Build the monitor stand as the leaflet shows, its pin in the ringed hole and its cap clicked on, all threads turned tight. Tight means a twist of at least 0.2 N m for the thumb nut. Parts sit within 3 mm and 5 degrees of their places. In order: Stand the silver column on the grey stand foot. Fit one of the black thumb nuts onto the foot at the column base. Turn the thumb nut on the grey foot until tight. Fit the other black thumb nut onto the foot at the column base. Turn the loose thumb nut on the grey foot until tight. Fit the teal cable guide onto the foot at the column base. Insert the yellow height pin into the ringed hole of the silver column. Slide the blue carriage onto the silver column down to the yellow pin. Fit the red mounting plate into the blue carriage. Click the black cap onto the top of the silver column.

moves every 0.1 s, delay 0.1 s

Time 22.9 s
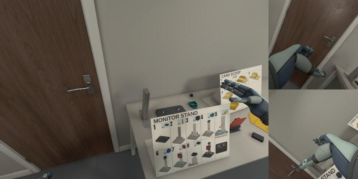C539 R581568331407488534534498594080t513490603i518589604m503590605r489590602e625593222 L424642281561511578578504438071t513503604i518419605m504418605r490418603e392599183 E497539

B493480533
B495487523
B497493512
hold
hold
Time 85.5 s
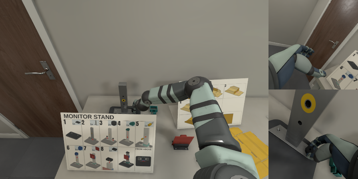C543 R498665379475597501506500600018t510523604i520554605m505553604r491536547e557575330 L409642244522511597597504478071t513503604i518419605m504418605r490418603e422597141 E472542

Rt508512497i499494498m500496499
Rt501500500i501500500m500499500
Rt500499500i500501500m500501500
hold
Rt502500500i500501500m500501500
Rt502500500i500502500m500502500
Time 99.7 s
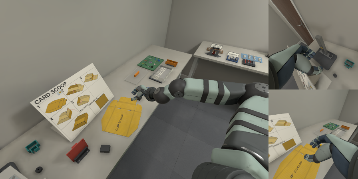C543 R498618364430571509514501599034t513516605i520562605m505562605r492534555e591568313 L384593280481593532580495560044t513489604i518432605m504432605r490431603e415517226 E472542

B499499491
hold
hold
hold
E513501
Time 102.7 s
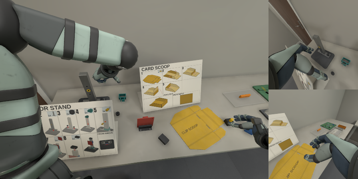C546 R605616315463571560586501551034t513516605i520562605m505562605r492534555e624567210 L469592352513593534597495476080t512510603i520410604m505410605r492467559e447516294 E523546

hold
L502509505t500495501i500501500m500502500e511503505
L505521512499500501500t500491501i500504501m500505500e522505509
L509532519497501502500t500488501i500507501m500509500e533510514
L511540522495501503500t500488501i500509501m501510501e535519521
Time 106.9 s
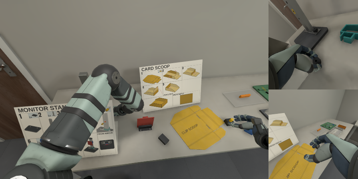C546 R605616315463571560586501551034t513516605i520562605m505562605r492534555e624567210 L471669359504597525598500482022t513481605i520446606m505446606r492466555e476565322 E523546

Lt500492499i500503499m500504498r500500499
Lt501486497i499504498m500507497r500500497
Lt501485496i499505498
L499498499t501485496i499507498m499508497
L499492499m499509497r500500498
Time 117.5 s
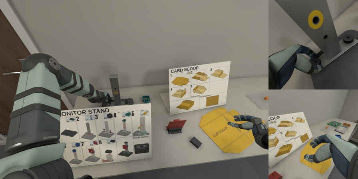C546 R605616315463571560586501551034t513516605i520562605m505562605r492534555e625567210 L455663377519598502515499401033t514486604i520440605m506440605r492465549e432555320 E523546

L500499498500499499500t499497500r500501505
L499499498501498497500
L499499497502497496500
L498499497501497496500
L495499497501498497500
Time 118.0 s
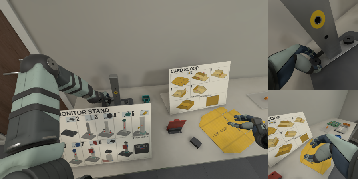C546 R605616315463571560586501551034t513516605i520562605m505562605r492534555e624567210 L455663376522597504517500402033t513484604i520438605m506438605r492466555e430555319 E523546

L491499497
L488499496e488502496
L488499495
L493500489
L502499486
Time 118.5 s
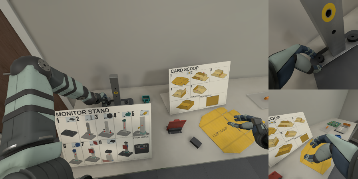C546 R605616315463571560586501551034t513516605i520562605m505562605r492534555e625567210 L450663374525597505519500402033t513484604i520438605m506438605r492466555e424556317 E523546

L522499492
L536499503
L530500518i501506500
L509500526i501506500
L479499517i500502500
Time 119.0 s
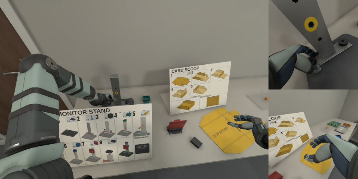C546 R605616315463571560586501551034t513516605i520562605m505562605r492534555e625567209 L460663375525597505519500402035t513484604i519437605m505436605r492466555e431556320 E523546

L462498498
L471499479i500499500
L491501470t493495500
L522501482t496496500
L537500500500500500500t499499500
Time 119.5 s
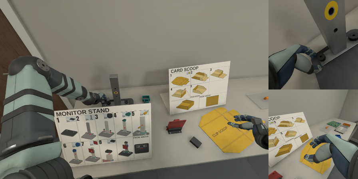C546 R605616315463571560586501551034t513516605i520562605m505562605r492534555e625567210 L451663373525597505519500402033t514484604i520438605m506438605r492466555e425555317 E523546

L530500517i501506499
L509500525
L479498517i500501500
L463498498
L471499479
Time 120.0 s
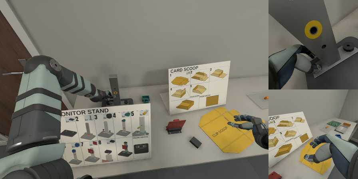C546 R605617315463571560586502551034t513516605i520562605m505562605r492534555e623567209 L456663380525597505519500402033t515484604i520439605m506438605r492466555e429557320 E523546

L491502469
L521502481t494499500
L537500500t498500500
L531499518t500499500
L509499526t501500500i500506499
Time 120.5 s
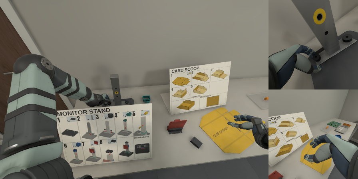C546 R606616315463571560586501551034t513516605i520562605m505562605r492534555e626567210 L457663373524597506520501402037t512483604i520434606m505434606r492466555e430555319 E523546

L479498516i500501500
L463499498
L471500479e476497490
L491502469t493497500e486496493
L520503480t493499500e507498502
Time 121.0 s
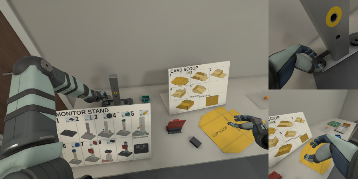C546 R605616315463571560586501551034t513516605i520562605m505562605r492534555e624567210 L450662377525597505519500402033t518484604i520438605m506438605r492466555e424556318 E523546

L537499500t498500500
L531499517
L510499526i500506499
L479498517i500502500
L462498498
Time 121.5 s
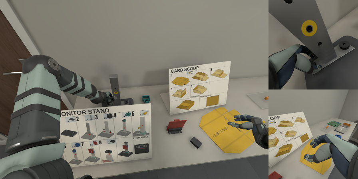C546 R605616315463571560586502551034t513516605i520562605m505562605r492534555e624567209 L459663378524597505519500402033t512483604i520438605m506438605r492466555e430557320 E523546

L471500479i500499500
L491502469t493496500
L521502480t494499500
L537500500t499500500
L531500518i501505500
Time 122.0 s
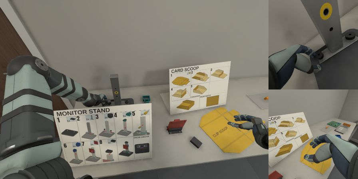C546 R606616315463571560586501551034t513516605i520562605m505562605r492534555e626567210 L453662372524597506520501402035t513483605i519433605m506438605r492466555e426555318 E523546

L509500526i500505500
L479498516
L462498498
L472499479
L492502469i500499500
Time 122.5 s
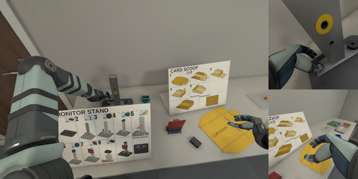C546 R605616315463571560586501551034t513516605i520562605m505562605r492534555e624567209 L452662379525597505519500402036t520487605i520439605m506438605r492466555e426557319 E523546

L521502481t494499500
L537499501t499499500
L531499517i501505500
L509500525i501505500
L479499516
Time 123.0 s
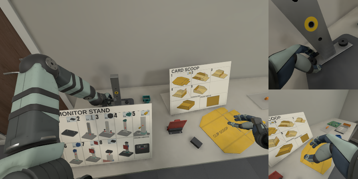C546 R605616315463571560586501551034t513516605i520562605m505562605r492534555e625567209 L460663375525597505519500402034t512483605i520437606m505436605r492466555e431556320 E523546

L462498500e474501491
L470499487t498500500
L486501483i500499499
L498502488t493498499
Lt498499500i500499500
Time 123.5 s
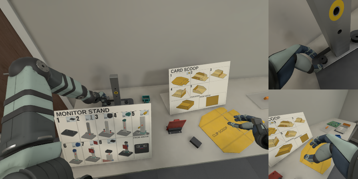C546 R605616315463571560586501551034t513516605i520562605m505562605r492534555e625567210 L450663376525597505519500402032t514484605i520439605m506438605r492466555e424556318 E523546

L501499499
Lt501501500
L500499497
L501500491
L506501486
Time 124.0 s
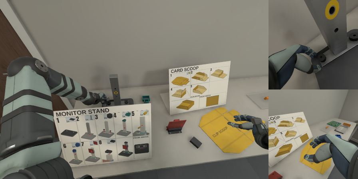C546 R605616315463571560586501551034t513516605i520562605m505562605r492534555e625567210 L450663374525597505519500402032t512483604i520438605m506438605r492466555e423556317 E523546

L522501491
L536500503
L530500518i500507499
L509500526i499506499
L479499516i500502500
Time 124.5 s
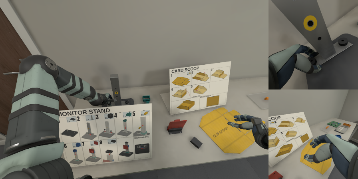C546 R605616315463571560586501551034t513516605i520562605m505562605r492534555e625567210 L460663375525597505519500402034t513483604i520437605m505436605r492466555e431557320 E523546

L463499498i500500501
L471499479i500499500
L490500470t493494500
L521500481t496496500
L537500500t499498500
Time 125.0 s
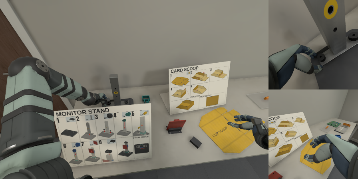C546 R605616315463571560586501551034t513516605i520562605m505562605r492534555e625567210 L451663373525597505519500402034t514485604i520438605m506438605r492466555e424556317 E523546

L531500518
L510500526i501506500
L479498516i500502500
L462498498t500501500
L471499480t498500500i500499500
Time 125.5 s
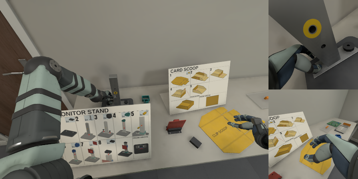C546 R605617315463571560586502551034t513516605i520562605m505562605r492534555e623567209 L456663380525597505519500402032t515483605i520439605m506438605r492466555e428558320 E523546

L491501472t493496500e486496493
L520503483t494498500
L535500501t498500500
L529500515i500504500
L509499522i500504500
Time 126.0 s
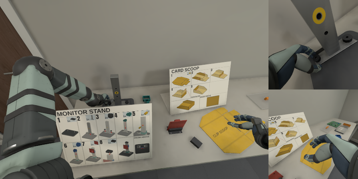C546 R606616315463571560586501551034t513516605i520562605m505562605r492534555e626567210 L457663373524597505520501402035t513483605i520435605m505435605r492466555e428556319 E523546

L480498513i500501500
L464498498
L471499488
L484501485t493497500
L497503490t492498499
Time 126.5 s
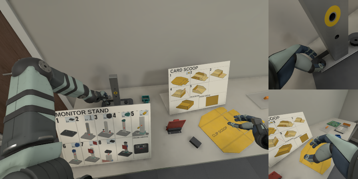C546 R605616315463571560586501551034t513516605i520562605m505562605r492534555e624567210 L450662377525597505519500402033t519484605i520438605m506438605r492466555e423557318 E523546

Lt498499500
hold
L500499498
L501499498
L507499500
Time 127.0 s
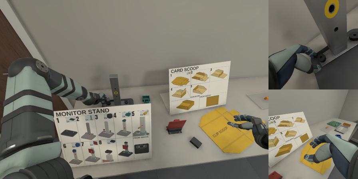C546 R605616315463571560586501551034t513516605i520562605m505562605r492534555e624567209 L450663375525597505519500402032t512483605i520438605m506438605r492466555e423557317 E523546

L513500502500499500500
L513500502500497500500
L508499500500494500500
L504499499500490500500
L501499498500486500500
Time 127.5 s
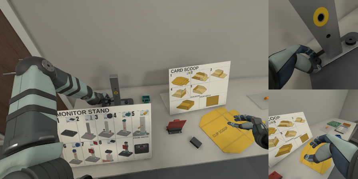C546 R605616315463571560586501551034t513516605i520562605m505562605r492534555e624567209 L454663375524597506524500403032t512483605i520438605m506438605r492466555e427557319 E523546

L499500498500484500500
L500500499500484500500
L500500499500485500500
L500499499500486500500
L499499499500489500500
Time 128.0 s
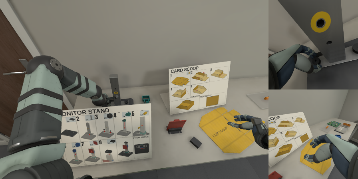C546 R605616315463571560586501551034t513516605i520562605m505562605r492534555e624567210 L455664376522597513549500413032t512483605i520438605m506438605r492466555e433557321 E523546

L500499498500493500500
L500500498500496500500
L499500499
hold
hold
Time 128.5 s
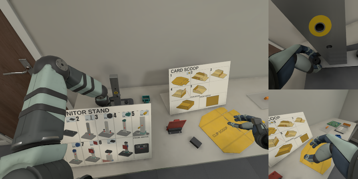C546 R605616315463571560586501551034t513516605i520562605m505562605r492534555e624567210 L455663375521597516559500419032t512483605i520438605m506438605r492466555e436558322 E523546

L498499499t500498500i500502500m500502500
L498499498t500495500i500505500m500505500
L498500498t500495500i500508500m500508500
L499500498500500501500t500495500i500505500m500505500
Lt500495500i500505500m500505500
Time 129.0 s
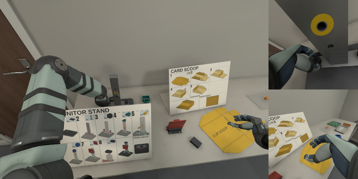C546 R605616315463571560586501551034t513516605i520562605m505562605r492534555e624567210 L454664375520597516559500419023t512479605i520443606m506444605r492466555e436558322 E523546

Lt501495498i499503499m500502499
Lt501484495i499509497m499507497r500500498
Lt503474490i498514495m499512495
Lt502481494i498511497m499509497r500500497
L499499499t502481494i498511497m500509497
L499499499500501500500r500500498
L499499500500504500500m500509496r500500498
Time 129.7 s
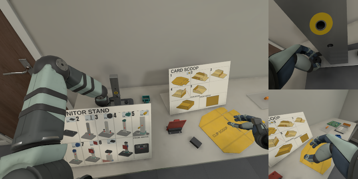C546 R605616315463571560586501551034t513516605i520562605m505562605r492534555e624567209 L454664375520597515559501419019t512476604i520444605m505445605r492466552e436558322 E523546

L499499500500508499500r500500498
L500499500500512499500
L500498501501515500500t501481494m500508497r500500498
L501498501501516500500t500479492i499512496m500509496r500500498
L501498501500515499500t500476491i498514496m500510496
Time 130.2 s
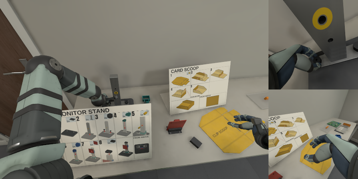C546 R605616315463571560586501551034t513516605i520562605m505562605r492534555e625567210 L454664375522597511542501409019t514477604i520444605m505446605r492466549e432557321 E523546

L501498501500512499500t501474489i498515495m500511495r500499499
L501498501501508500500
L502498500501504500500i499514495r500499499
Lt500475490
hold
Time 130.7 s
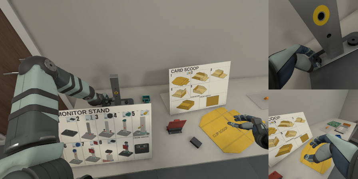C546 R605616315463571560586501551034t513516605i520562605m505562605r492534555e625567210 L454664375523597508528501404019t514477604i520445605m505446605r492465548e429557319 E523546

Lt499475491i498513496m500510496r499499499
L502498500500501499500t499476491m500509496
L502498500500504499500t499477491
L502498501500508500500t499477492i498512496
L502498501500512500500t499478492
L502497501500515499500
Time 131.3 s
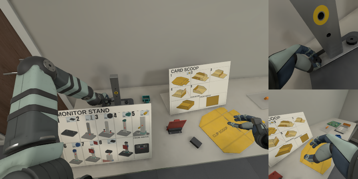C546 R605616315463571560586501551034t513516605i520562605m505562605r492534555e625567210 L454664375524597506522500403019t513477604i520445605m505446605r491464547e428557319 E523546

L502497501501516499500
L502497500501515499500e492505498
L502497500500512499500
L503497500500509499500t497477491
hold
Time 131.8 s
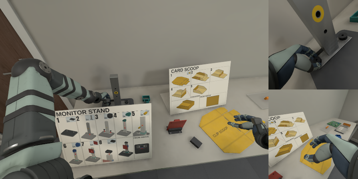C546 R605616315463571560586501551034t513516605i520562605m505562605r492534555e625567209 L454664375525597499498500400019t515477604i520445605m504447604r491464547e424558318 E523546

hold
L503497500500505500500
L503497500500509500500t496476491
L503497500500511499500
L503497500500512499500
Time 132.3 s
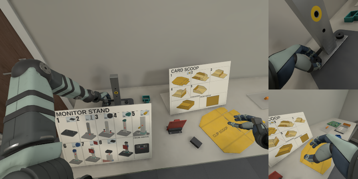C546 R605616315463571560586501551034t513516605i520562605m505562605r492534555e625567209 L454664376524597497488500401019t515477604i520445605m504447604r491464547e424558318 E523546

L503497499500511499500
L503497499500509499500
Lt494476491i498513496m501508497
hold
hold
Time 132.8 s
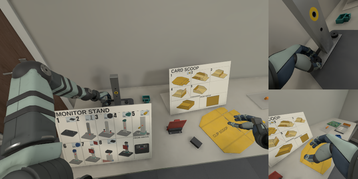C546 R605616315463571560586501551034t513516605i520562605m505562605r492534555e625567209 L454664376524597493473500404019t515477604i520445605m504447604r491464547e423560318 E523546

Lt496487496i499506498m501504498
Lt501500500i500501500m500501500
Lt500501500i500499500m500499500
L502498499500501500500
Lt500500499i500498500m500498500
Lt500500499i500498500
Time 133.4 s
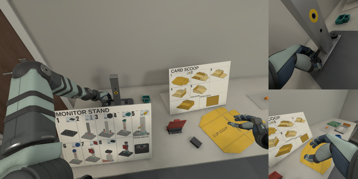C546 R605616315463571560586501551034t513516605i520562605m505562605r492534555e625567209 L455663376524597493472500404023t515480605i520444605m504445605r491464547e423560318 E523546

Lt500504500i500495500m500495500
Lt499506500i500495500m500493500r500501504
Lt498505500m501494500
Lt498502500r500501504
Lr501501505
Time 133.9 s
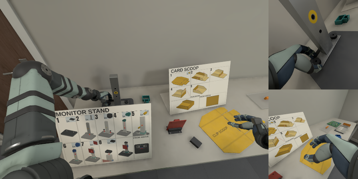C546 R605616315463571560586501551034t513516605i520562605m505562605r492534555e625567210 L455663376524597493472500404033t514485604i520438605m504439605r491465549e423560318 E523546

Lt499499500m500500501
Lr500501504
Lr500500502
hold
hold
L498491499
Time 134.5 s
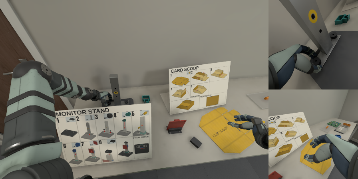C546 R605616315463571560586501551034t513516605i520562605m505562605r492534555e625567210 L455663376524597493472500404034t513484604i520438605m505438606r492466555e423560318 E523546

L496483499
L496478498
L496475498500499499500
L497467496500497497500
L498459494500495495500
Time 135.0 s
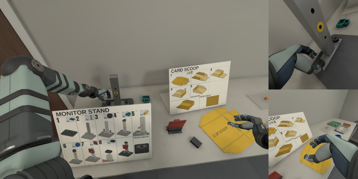C546 R605616315463571560586501551034t513516605i520562605m505562605r492534555e625567210 L453655376525597493473500404034t513484604i520438605m505438606r492466555e421553315 E523546

L499454492500494493500
L499452491500493492500
L499453491500493492500
L499457492500495493500
L499466494500497496500
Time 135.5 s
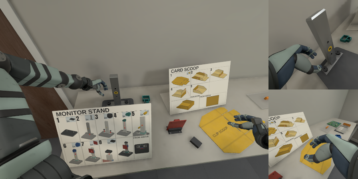C546 R605616315463571560586501551034t513516605i520562605m505562605r492534555e625567210 L453631372537593497484503401034t513484604i520438605m505438606r492466555e414539302 E523546

L499477496500498498500
L500488498
L500496499
hold
hold
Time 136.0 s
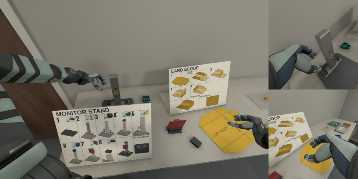C546 R605616315463571560586501551034t513516605i520562605m505562605r492534555e625567210 L453621371541591499488504401034t513484604i520438605m505438606r492466555e413533296 E523546

hold
B500499505
B501498514
B502496525
B503495535
